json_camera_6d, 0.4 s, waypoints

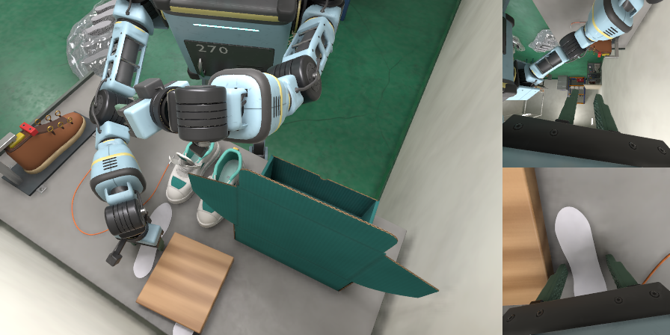R -291 215 922, -3 50 87, -98 -19 8, 68. L -216 -112 589, -72 -18 67, -64 56 -53, 28. Base. Camera 1747, 3 -50 -87
{"right": {"position": [-0.291, 0.215, 0.922], "rotation": [-0.202, 0.847, -0.492, -0.979, -0.188, 0.078], "gripper": 0.068}, "left": {"position": [-0.216, -0.112, 0.589], "rotation": [0.280, 0.812, 0.512, -0.639, 0.556, -0.532], "gripper": 0.028}, "base": [0.000, 0.000, 0.000]}

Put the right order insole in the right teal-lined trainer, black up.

{"right": {"position": [-0.292, 0.217, 0.925], "rotation": [-0.201, 0.847, -0.491, -0.979, -0.180, 0.091], "gripper": 0.032}, "left": {"position": [-0.217, -0.111, 0.589], "rotation": [0.280, 0.817, 0.504, -0.644, 0.550, -0.532], "gripper": 0.065}, "base": [0.000, 0.000, 0.000]}
